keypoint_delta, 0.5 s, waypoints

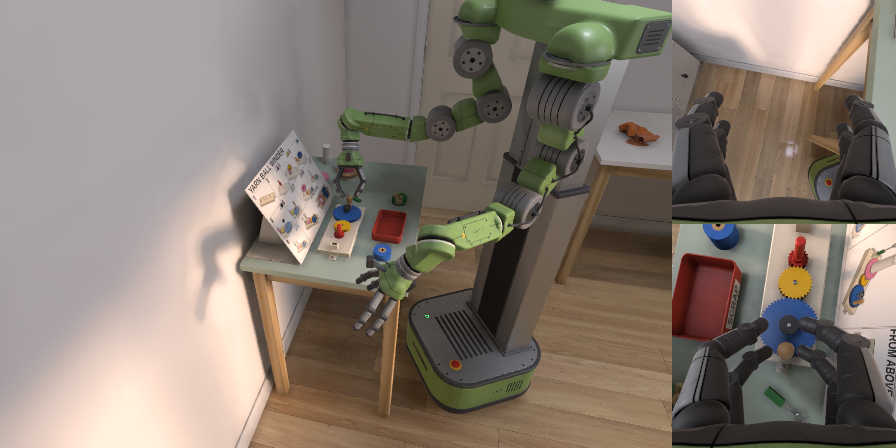R 24 806 1252, -4 85 -53, -100 0 8, 32, tips 19 -24 147, 18 24 147, -18 22 147, -18 -22 147. L 48 778 704, -60 80 5, 8 0 100, 126, tips 18 74 147, 18 -74 147, -18 -74 147, -18 74 147. Base. Camera 902, -2 60 80, 100 3 0

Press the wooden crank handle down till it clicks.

R500512500495499500504499500t500502500i500498500m500500500r500500500 L500500500499501500499500500t500500500i500500500m500500500r500500500 B500500500
